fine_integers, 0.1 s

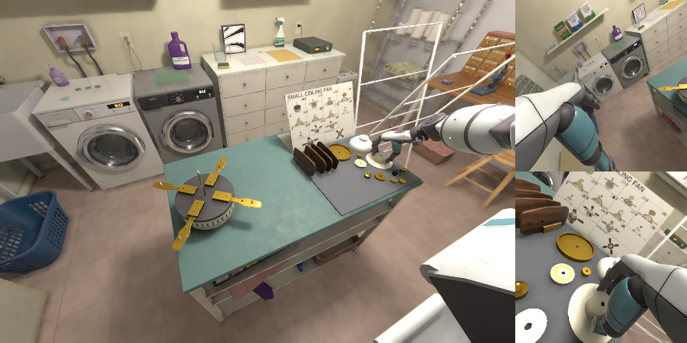R 549 -899 45, 0 0 -100, 100 9 0, 47, tips 21 22 153, 30 89 155, 6 90 154. L 454 477 558, 0 0 -100, -100 0 0, 119, tips 21 14 152, 30 -130 154, 6 -130 154. Base. Head -25 46. Camera 150 -34 685, 63 -29 -72, -42 -91 0
54872,-89905,4512,21169,23201,-64,4684,2127,2229,15326,3023,8925,15488,597,8981,15440,45435,47698,55780,-22190,22205,-22,11900,2136,1353,15193,2992,-12959,15360,576,-13010,15449,0,0,0,-4373,8043

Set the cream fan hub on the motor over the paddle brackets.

54872,-89905,4612,21168,23199,-60,3108,2231,3526,15140,2928,8166,15305,598,8672,15375,45435,47699,55787,-22189,22204,-23,11900,2136,1353,15193,2992,-12959,15360,576,-13010,15448,12,9,3,-4361,8040
